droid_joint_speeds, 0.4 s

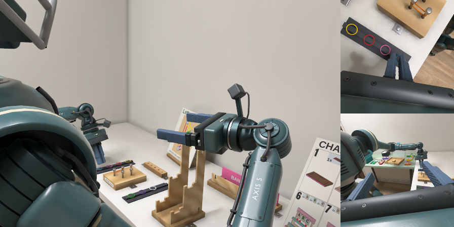R joints 41 30 -14 103 -52 87 -52, 391 -98 340, -32 95 -7, 94 32 9, 110. L joints 20 66 -18 83 -89 82 -70, 442 442 42, 14 -40 -91, -93 -35 1, 8. Torso joints 376. Base. Camera -9 -586 530, 59 77 -25, 80 -60 3

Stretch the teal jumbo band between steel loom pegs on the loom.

[0.00, 0.00, 0.00, -0.01, 0.00, 0.00, 0.00, 0.00, -0.01, -0.07, -0.05, -0.05, -0.05, -0.07, -0.03, 0.92, 0.000, 0.000, 0.000, 0.000]
